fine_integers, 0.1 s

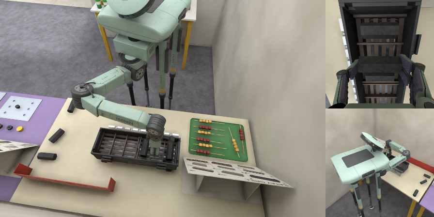R 565 310 131, -1 -1 -100, 96 26 -1, 89. Base. Camera 864 457 985, -52 -21 -83, -40 92 2
56534,31017,13079,-19077,-24959,168,8922,0,0,0

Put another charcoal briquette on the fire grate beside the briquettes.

56536,31471,9478,-18918,-25035,7,7962,-9,8,1
